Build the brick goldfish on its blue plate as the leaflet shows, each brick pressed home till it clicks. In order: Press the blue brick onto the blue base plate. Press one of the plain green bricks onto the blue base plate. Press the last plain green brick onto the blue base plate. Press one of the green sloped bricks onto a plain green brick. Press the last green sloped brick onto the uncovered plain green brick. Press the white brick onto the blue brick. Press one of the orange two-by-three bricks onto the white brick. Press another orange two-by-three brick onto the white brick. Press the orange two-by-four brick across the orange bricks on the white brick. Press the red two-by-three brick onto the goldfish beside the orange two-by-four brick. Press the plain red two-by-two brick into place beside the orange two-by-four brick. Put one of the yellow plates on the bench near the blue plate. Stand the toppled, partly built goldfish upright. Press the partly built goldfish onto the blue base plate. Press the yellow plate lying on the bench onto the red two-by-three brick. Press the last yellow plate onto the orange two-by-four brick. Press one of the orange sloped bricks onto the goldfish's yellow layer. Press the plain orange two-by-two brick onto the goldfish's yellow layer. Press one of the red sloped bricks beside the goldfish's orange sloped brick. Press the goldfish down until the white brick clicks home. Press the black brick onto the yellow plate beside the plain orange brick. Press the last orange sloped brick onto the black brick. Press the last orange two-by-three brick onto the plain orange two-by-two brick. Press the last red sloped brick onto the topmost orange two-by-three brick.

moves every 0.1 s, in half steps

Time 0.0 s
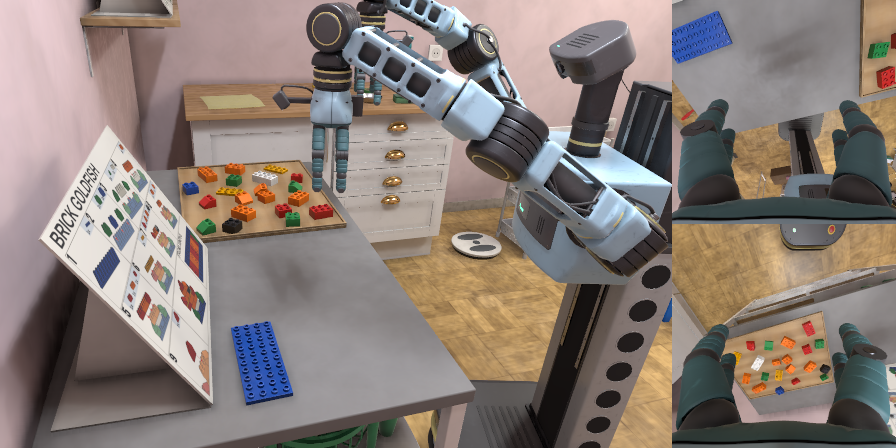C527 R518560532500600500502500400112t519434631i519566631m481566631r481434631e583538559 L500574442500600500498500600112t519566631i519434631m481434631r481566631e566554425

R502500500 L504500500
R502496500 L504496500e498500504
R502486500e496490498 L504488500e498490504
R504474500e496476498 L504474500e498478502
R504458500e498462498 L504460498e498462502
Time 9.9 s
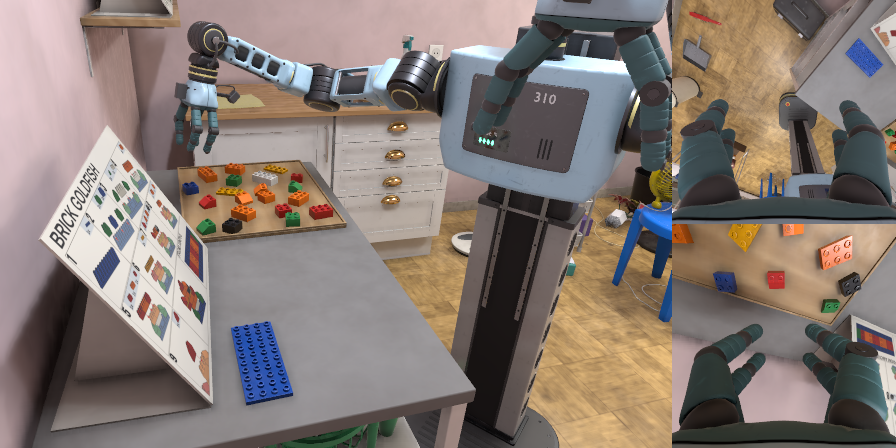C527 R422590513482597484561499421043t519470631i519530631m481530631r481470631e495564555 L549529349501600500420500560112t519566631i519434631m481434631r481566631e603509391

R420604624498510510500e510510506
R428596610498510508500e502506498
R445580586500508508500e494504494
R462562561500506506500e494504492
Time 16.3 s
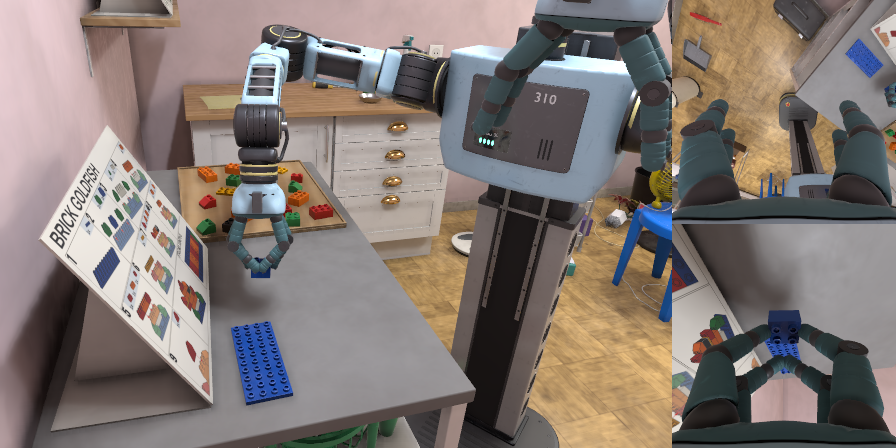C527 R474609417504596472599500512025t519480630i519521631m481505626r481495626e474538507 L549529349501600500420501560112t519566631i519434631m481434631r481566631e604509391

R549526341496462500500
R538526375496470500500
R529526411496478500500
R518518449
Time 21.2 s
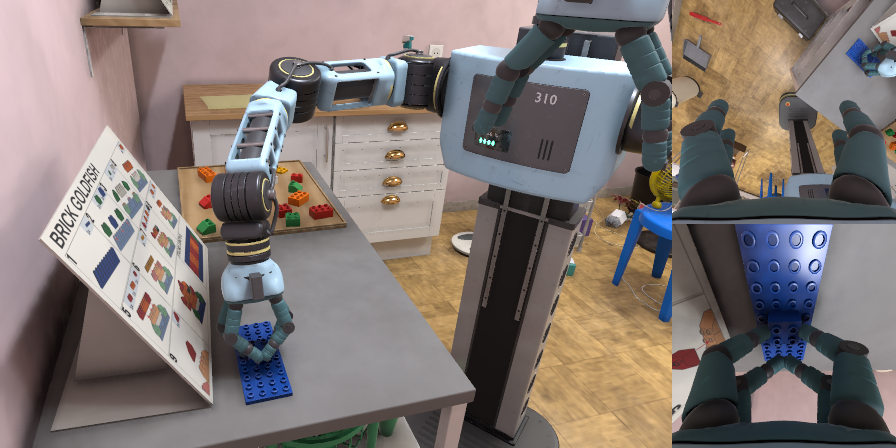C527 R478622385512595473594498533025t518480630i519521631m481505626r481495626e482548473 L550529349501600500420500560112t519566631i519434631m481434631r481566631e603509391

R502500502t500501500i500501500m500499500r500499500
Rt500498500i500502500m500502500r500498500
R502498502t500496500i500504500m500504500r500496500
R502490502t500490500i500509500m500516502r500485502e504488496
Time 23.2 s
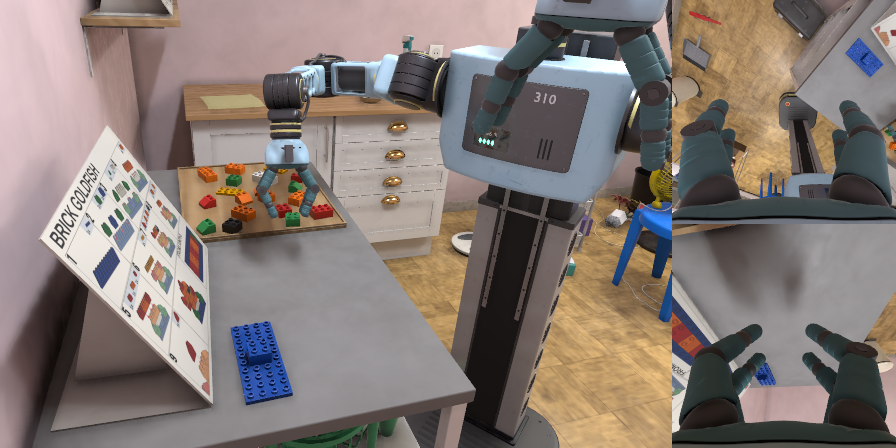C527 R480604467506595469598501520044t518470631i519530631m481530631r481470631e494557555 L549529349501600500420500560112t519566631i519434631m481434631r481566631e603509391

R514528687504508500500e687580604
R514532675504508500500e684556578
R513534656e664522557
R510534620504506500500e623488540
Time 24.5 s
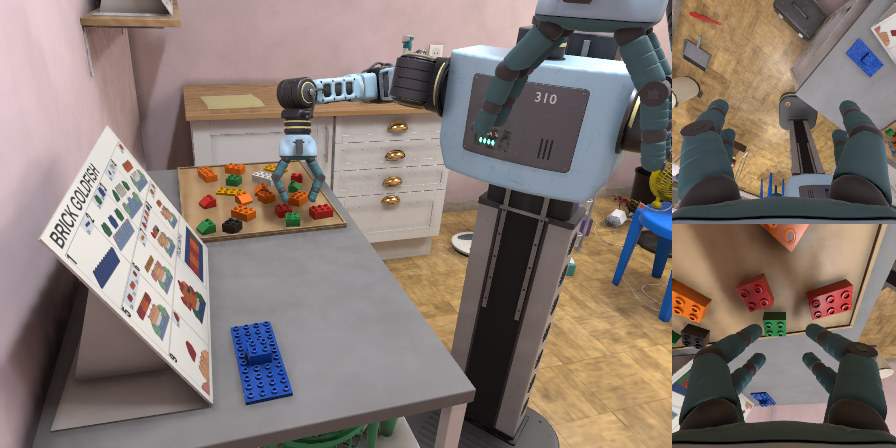C527 R482612501504595469599500515044t518470631i519530631m481530631r481470631e533563573 L550529349501600500420500560112t519566631i519434631m481434631r481566631e603509391

R487494462476500497500e480478501
R489502464476500497500e480472501
R493506474482502497500
hold
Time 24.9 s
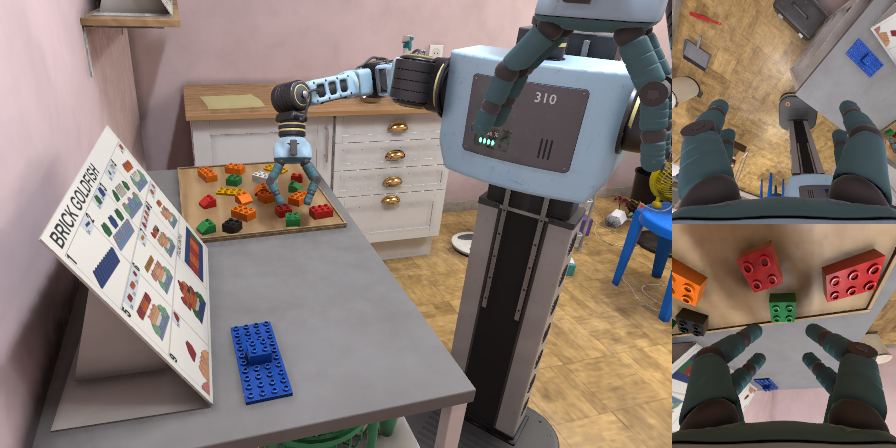C527 R480612495506590458599500515044t518470631i519530631m481530631r481470631e530560574 L549529349501600500420500560112t519566631i519434631m481434631r481566631e603509391

hold
hold
hold
hold
R502514500t500503499i500496499m500496499r500504499
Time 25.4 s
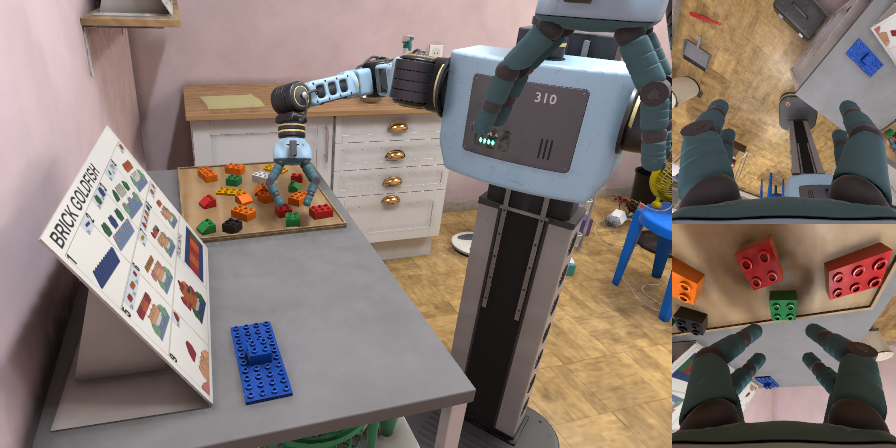C527 R480612495506590457599500514044t518470631i519530631m481530631r481470631e530559574 L550529349501600500420500560112t519566631i519434631m481434631r481566631e603509391

R502530500t500507498i500490498m500490497r500510498e492490500
R502544500t500503499i500496499m500496499r500504499e484476499
R502544500t500499501i500501501m500502501r500498501
R504536500i500504501
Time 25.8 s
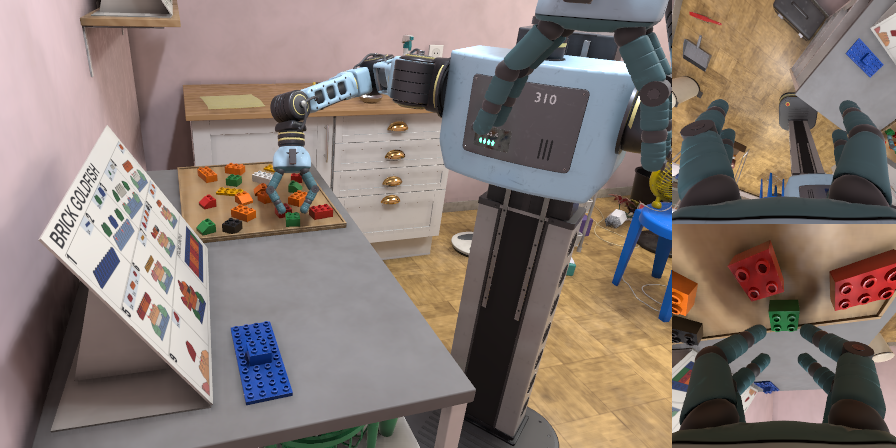C527 R480618495506590457599500514035t518474630i519525630m481525630r481475630e528557574 L550529349501600500420500560112t519566631i519434631m481434631r481566631e603510391

R504522500
hold
R502504500m500501500
hold
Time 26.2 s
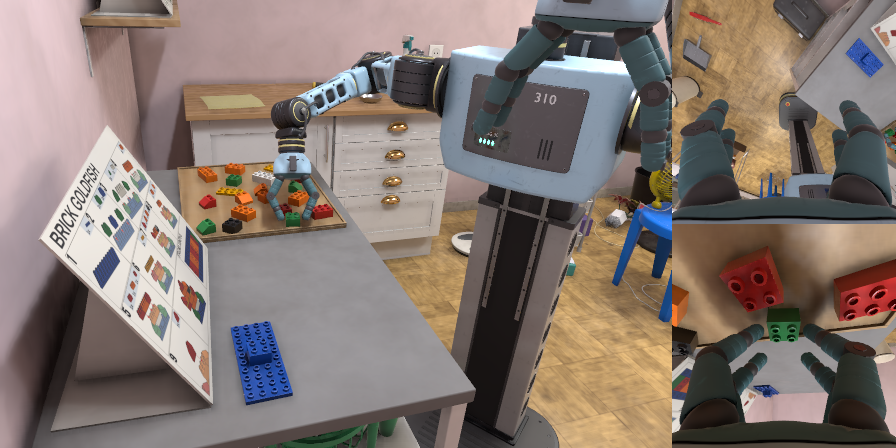C527 R480621495506590457599500514040t518472631i519528631m481528631r481472631e528556574 L550529349501600500420500560112t519566631i519434631m481434631r481566631e603510391

hold
hold
Rt500507500i500494500m500493500r500507500
Rt500513500i500488500m500487500r500512500
hold
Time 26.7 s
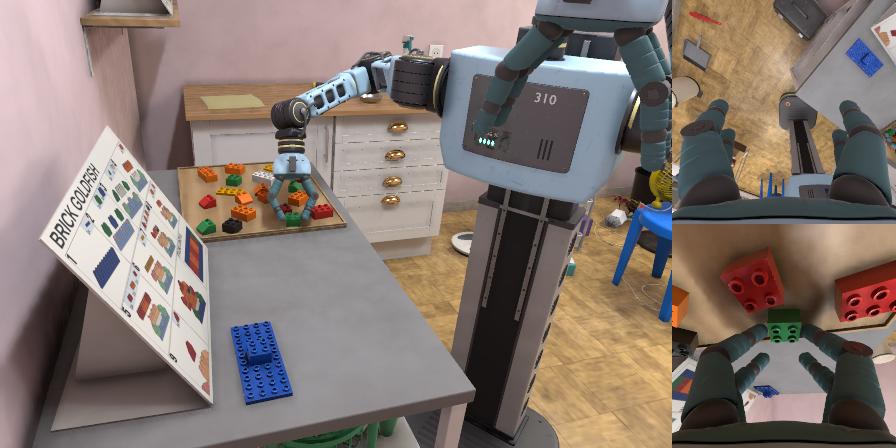C527 R480621495506590457599500514029t518478632i519523631m481523632r481477631e528556574 L550529349501600500420500560112t519566631i519434631m481434631r481566631e603510391

Rt500505498i500492498m500492497r500509497
Rt500512494i500480492m500484492r500516492
Rt500519491i500469485m500476487r500524487
Rt500520491i500469485m500479488r500521488
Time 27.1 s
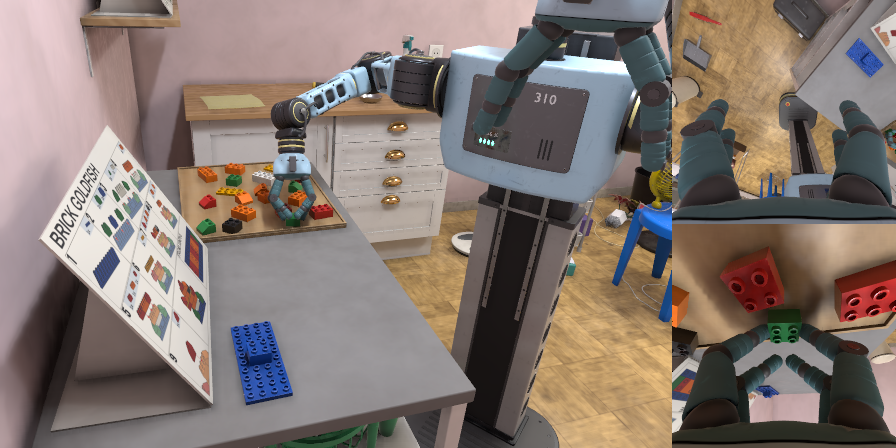C527 R480621495506590457599500514026t518480630i519522631m481506626r481494625e528556574 L550529349501600500420500560112t519566631i519434631m481434631r481566631e603510391

Rt500522491i500467484m500484492r500516492
Rm500485492
hold
hold
R502474496
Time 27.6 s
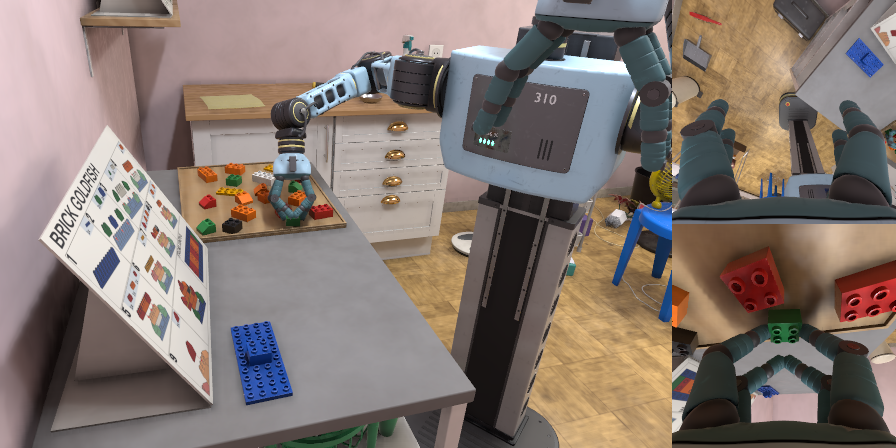C527 R480621495506590457599500514025t518480630i519522631m481505626r481495626e528556574 L550529349501600500420500560112t519566631i519434631m481434631r481566631e603510391

R502450486
R504428450500498500500
R505420408500496500500e419498475
R506430366500494500500e373496454
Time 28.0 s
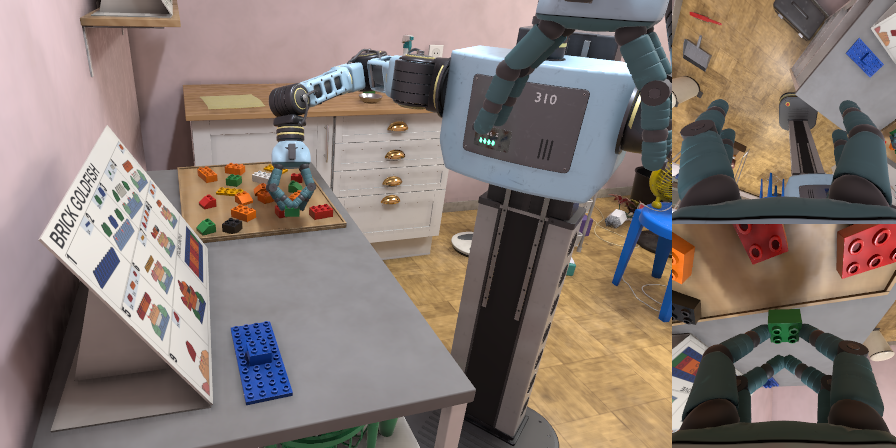C527 R480611486507590457599500515025t518480630i519522631m481505626r481495626e523555573 L550529349500600500420500560112t519566631i519434631m481434631r481566631e603510391

R507444340500492500500e344494427
R508462324500492500500
R508472318498492502500
R510482316498492502500
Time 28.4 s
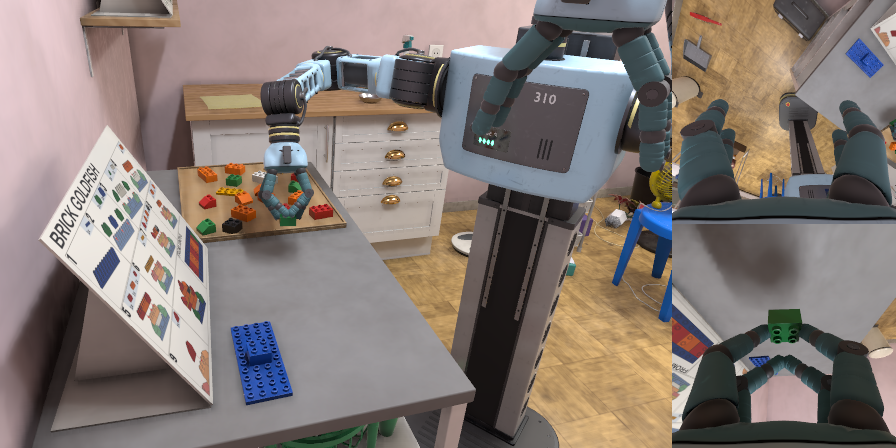C527 R480605460509590458598500519025t518480630i519522631m481505626r481495626e498553560 L549529349501600500420501560112t519566631i519434631m481434631r481566631e603509391

R510490314
R510496314498494500500
R510500312496494500500
R510506312496492500500e434472314
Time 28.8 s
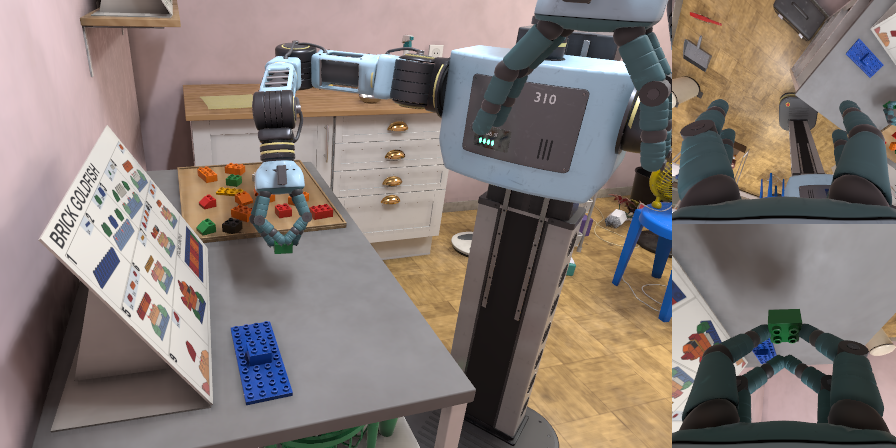C527 R481604432511590459597499523025t518480630i519522631m481505626r481495626e479548534 L549529349501600500420501560112t519566631i519434631m481434631r481566631e603509391

R510508314496492502500
R508512314498492502500
R508516316
R508520316498494502500
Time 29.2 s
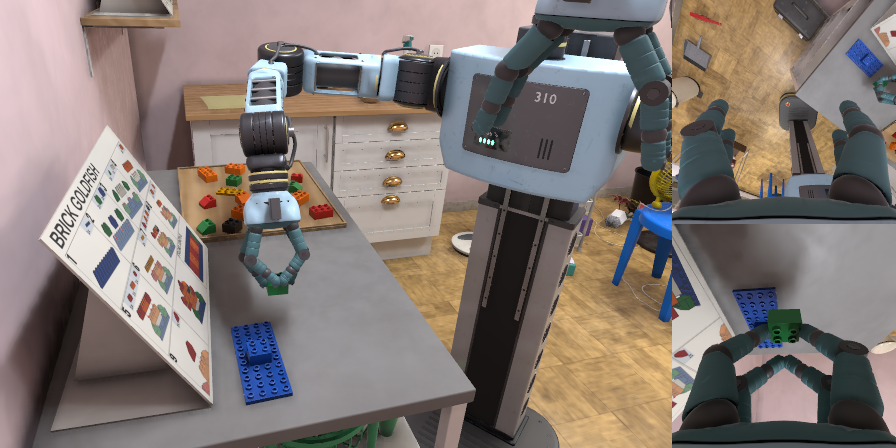C527 R482607403513591459596499527025t518480630i519522631m481505626r481495626e473545505 L549529349501600500420501560112t519566631i519434631m481434631r481566631e604509391

R508524320496494502500t500521492i500466483
R507528334496494502500
R507530354496496502500
R506532388
